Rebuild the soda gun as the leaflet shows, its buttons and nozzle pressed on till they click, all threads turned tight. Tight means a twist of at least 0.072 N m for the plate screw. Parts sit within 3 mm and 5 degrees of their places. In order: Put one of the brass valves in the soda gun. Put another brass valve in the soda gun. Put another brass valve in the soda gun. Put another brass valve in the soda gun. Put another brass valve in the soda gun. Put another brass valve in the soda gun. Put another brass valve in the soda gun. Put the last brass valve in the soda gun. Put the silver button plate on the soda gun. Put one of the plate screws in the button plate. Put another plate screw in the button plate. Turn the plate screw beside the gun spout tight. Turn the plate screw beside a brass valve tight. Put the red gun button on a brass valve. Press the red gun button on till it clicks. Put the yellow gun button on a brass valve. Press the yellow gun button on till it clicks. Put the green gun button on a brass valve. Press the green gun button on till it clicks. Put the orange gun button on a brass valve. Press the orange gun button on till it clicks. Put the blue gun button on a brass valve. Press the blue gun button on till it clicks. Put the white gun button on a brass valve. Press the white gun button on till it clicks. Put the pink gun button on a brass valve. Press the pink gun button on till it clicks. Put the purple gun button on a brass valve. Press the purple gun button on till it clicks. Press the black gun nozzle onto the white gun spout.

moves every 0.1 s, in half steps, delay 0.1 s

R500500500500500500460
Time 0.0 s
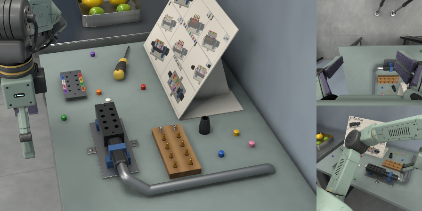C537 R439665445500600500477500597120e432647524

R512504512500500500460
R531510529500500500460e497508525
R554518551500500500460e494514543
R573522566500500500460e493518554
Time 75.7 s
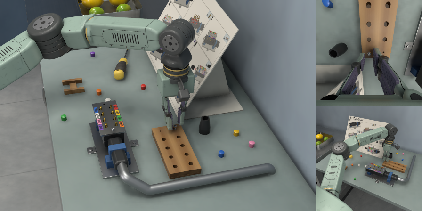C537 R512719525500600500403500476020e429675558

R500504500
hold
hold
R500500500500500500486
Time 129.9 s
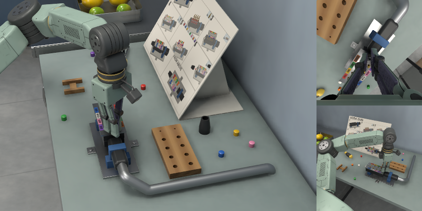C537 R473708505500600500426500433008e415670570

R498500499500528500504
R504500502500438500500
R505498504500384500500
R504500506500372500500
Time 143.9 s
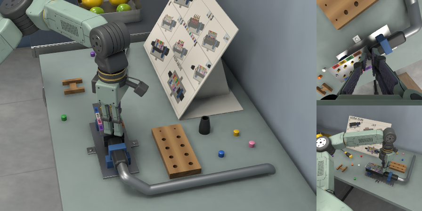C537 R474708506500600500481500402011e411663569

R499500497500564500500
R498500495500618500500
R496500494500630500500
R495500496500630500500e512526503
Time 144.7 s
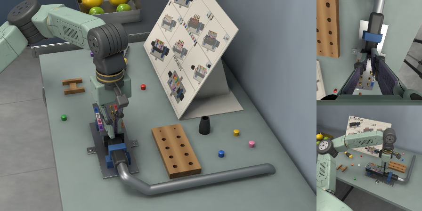C537 R473708505500600500412501452011e415670570

R504500506500372500500
R501500507500372500500e485470495
R502500505500388500488e494488499
R502502501500474500500
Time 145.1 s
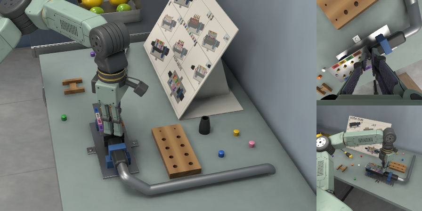C537 R474708506500600500481500402011e411662569

R500500496500564500500
R498500495500616500500
R496500494500626500500
R496500494500630500500e512526503
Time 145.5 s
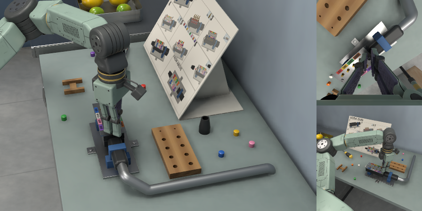C537 R474708505500600500443500418008e413667569

R495500496500612500510e504510502
R498500499500526500504
R504500502500438500500
R505500504500386500500
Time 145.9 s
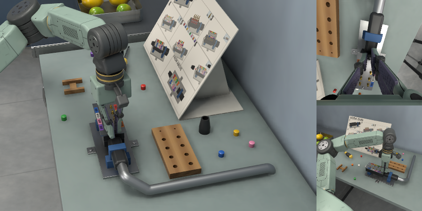C537 R473708505500600500413500452011e415670570

R505500504500374500500
R504502506498374499500e487480499
R502500505498390499488
R501500503500470500500e503510503
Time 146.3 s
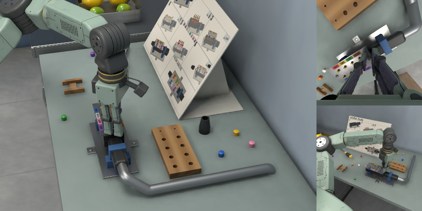C537 R474708506500600500481500402011e411662569

R499500497500564500500
R496500494500616500500
R496500494500626500500
R494500495500630500500e517530501
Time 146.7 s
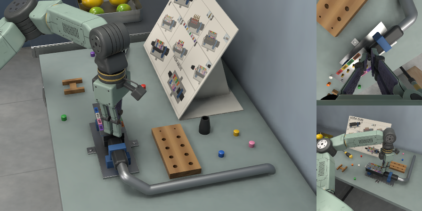C537 R474708505500600500443500418008e413667570

R495500498500612500510e504508500
R498500499500526500504
R503500503500436500500
R505500504500384500500
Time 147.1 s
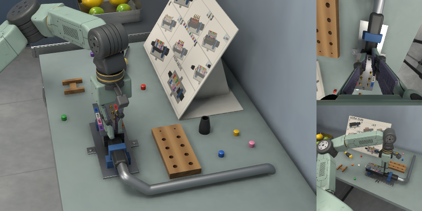C537 R473708505500600500412500453012e415670570

R506500505500372500500
R504500506500372500500e488478497
R502500505500390500488e497500503
R499500502500470500500
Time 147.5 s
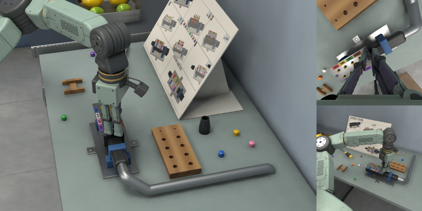C537 R474708506500600500480500402011e411662568

R499500497500562500500e519538506
R498500495500616500500
R496500494500626500500
R495500496500626500500e505516502
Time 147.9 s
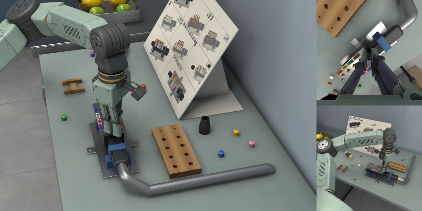C537 R474708505500600500443500418008e414669570

R495500496500620500500
R496500498500578500500
R498500499499532502500
hold
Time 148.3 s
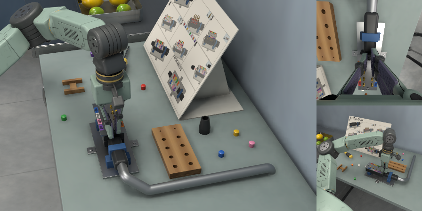C537 R473708504500600500404500472008e416673570

hold
R502500501500450500510
R505500502500400500504
R505500504500376500500
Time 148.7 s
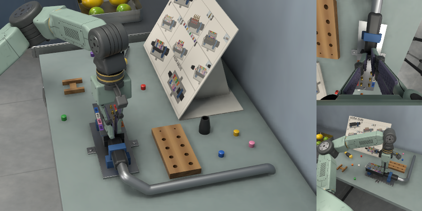C537 R473708504500600500412500453011e416672570

R504500506500372500500
R503500508500372500500e477462496
R503500508500390500488e489484500
R502500501500472500500
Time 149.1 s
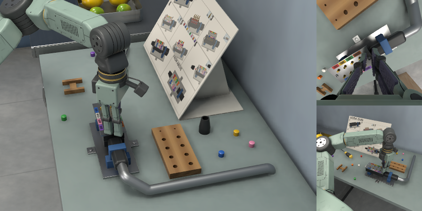C537 R474708506500600500481500402011e411663569

R500500496501564498500
R498500495501616498500
R496500494500628500500
R495500496499626502500e513524501
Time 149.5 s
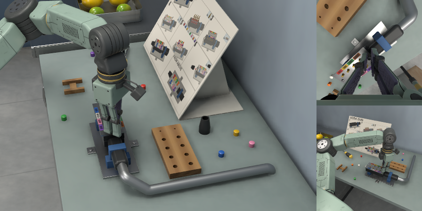C537 R474708505500600500443501418008e413667569

R495500496499612502510
R498500499500530500504e496492500
R504500502500436500500
R505500504500384500500
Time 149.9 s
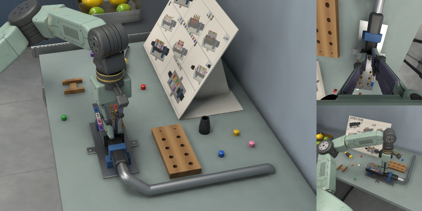C537 R473708505500600500412500452012e415671570

R505500504498374499500
R503500508498370499500e484474497
R501500507500390500488e493492501
R502500501500472500500
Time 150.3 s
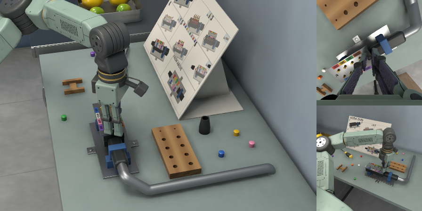C537 R474708506500600500481500402011e411663569

R500500496500564500500
R498500495500616500500
R496500494500628500500
R495500496500630500500e512526503
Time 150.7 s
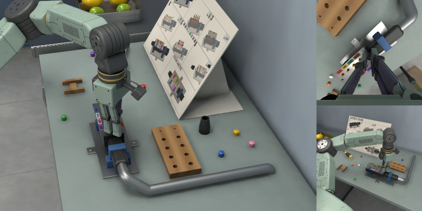C537 R474708505500600500442500419008e414667569

R495500496500610500510e504510502
R498500499500528500504
R504502502499436502500
R505500504499382502500
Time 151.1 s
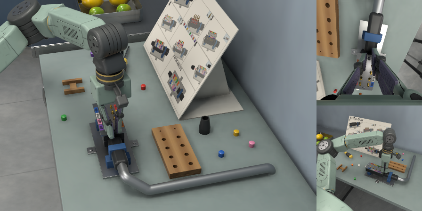C537 R473708505500600500412500452012e415670570

R505500504500374500500
R503500508501372498500e486478498
R501500507501388498488
R500500500498472499500
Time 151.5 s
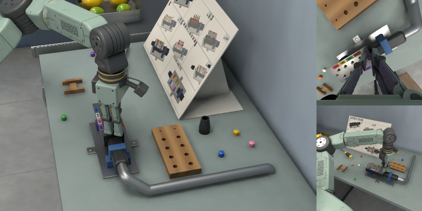C537 R474708506500600500480500402011e411663569

R500500496500562500500
R498500495500614500500
R496500494500628500500
R496500494499630502500e518538504
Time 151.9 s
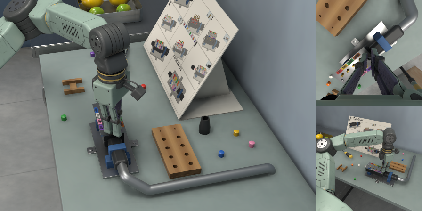C537 R474708505500600500443500418008e413666569

R495500496499612502510e505514502
R498500499500530500504
R504500502500438500500
R505500504500384500500
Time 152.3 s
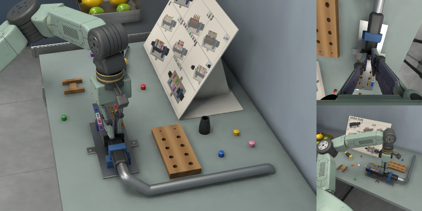C537 R473708505500600500412500452011e415670570

R506500505500372500500
R504500506500372500500e486476498
R502500505500388500488e491490500
R499500502500470500500
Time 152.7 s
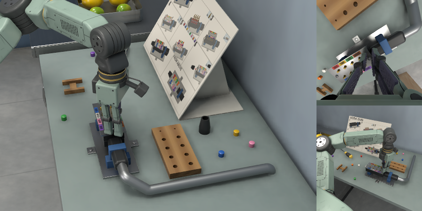C537 R474708506500600500480500402011e411662568

R499500497500562500500
R496500494500618500500
R496500494500628500500
R495500496500626500500e515532505
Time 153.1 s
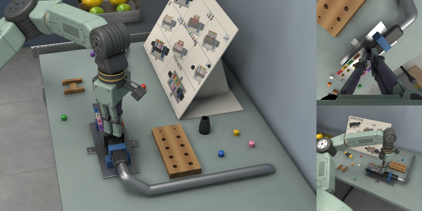C537 R474708505500600500442500418008e413667569

R495500498500620500500e505512502
R496500498500576500500
R498500499499532502500
hold
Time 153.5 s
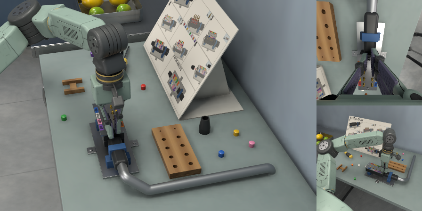C537 R473708504500600500404500472007e415671570

R500500500500500500500
R500500500500492500510
R502498501500450500504
R505498502500404500500
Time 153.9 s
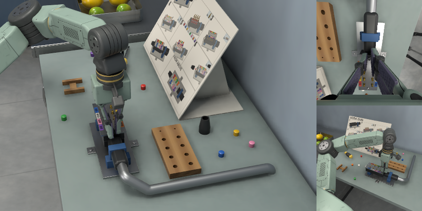C537 R473708504500600500405500468010e415671570

R505500504500378500500
R504500506500372500500
R503500508500372500500e486478498
R502500505501388498488e497500501
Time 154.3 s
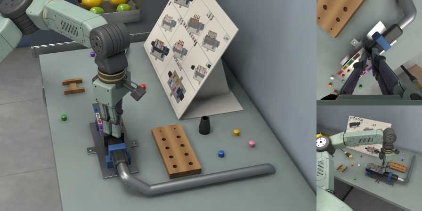C537 R474708505500600500460500408012e411663569

R502500501500472500500
R499500497500562500500
R498500495500616500500
R496500494500628500500
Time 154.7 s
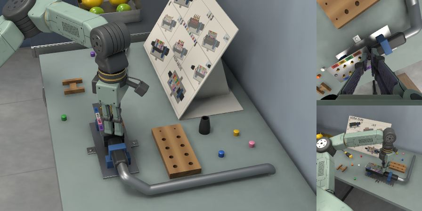C537 R474708505500600500462500407008e412665569

R495500496500626500500e510522502
R495500496500612500510
R498500499500530500504
R504500502499438502500
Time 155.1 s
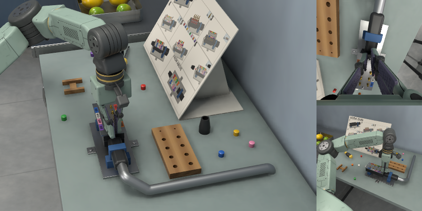C537 R473708504500600500407501463010e415671570

R505500504500382500500
R505500504500374500500
R503500508500372500500e481470498
R502500505498390499488e488486501
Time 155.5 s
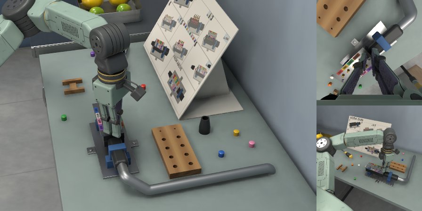C537 R474708505500600500461500408012e412664569

R500500500500474500500
R499500497500564500500
R498500495500616500500
R496500494500624500500
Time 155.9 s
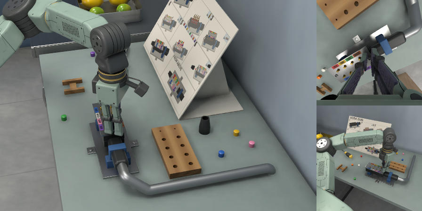C537 R474708505500600500462500408008e413665569

R495500496500628500500e512526503
R495500496500610500510e504510502
R498500499500526500504
R504500502499436502500
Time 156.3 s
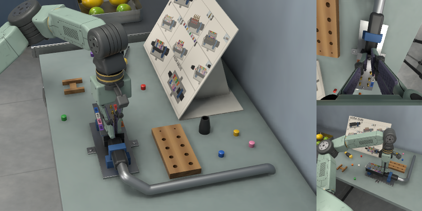C537 R473708504501600500407501463011e415671570

R505500504499384502500
R504500506500372500500
R503500508501374498500e483474499
R502500505499390497488e491490500
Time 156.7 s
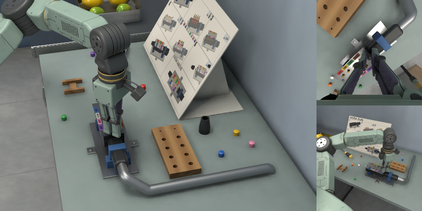C537 R474708505500600500460500408012e412664569

R502500501498472499500
R499500497500562500500
R498500495500616500500
R496500494500626500500
